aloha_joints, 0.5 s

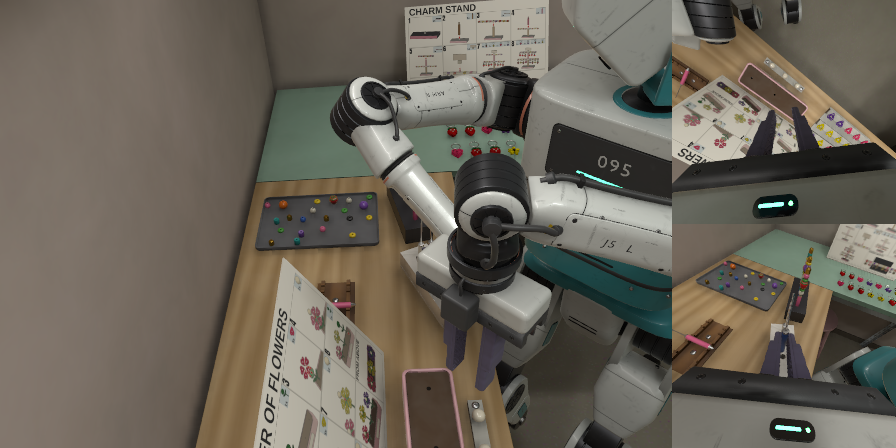R joints 108 16 -126 115 -59 102 25, 247 -243 118, -41 -69 -60, -87 49 3, 11. L joints 112 4 -89 57 107 -105 55, 520 20 298, 0 0 -100, 0 100 0, 30. Torso joints 335. Base. Camera 859 210 864, -48 -58 -66, -71 70 -9
[1.957, 0.075, -1.548, 0.990, 1.870, -1.824, 0.958, 0.24, 1.891, 0.286, -2.199, 2.014, -1.037, 1.787, 0.429, 0.08, 0.335, 0.000, 0.000, 0.000]

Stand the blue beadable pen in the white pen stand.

[1.957, 0.076, -1.548, 0.991, 1.870, -1.823, 0.958, 0.24, 1.881, 0.252, -2.204, 1.992, -1.003, 1.797, 0.484, 0.00, 0.335, 0.000, 0.000, 0.000]
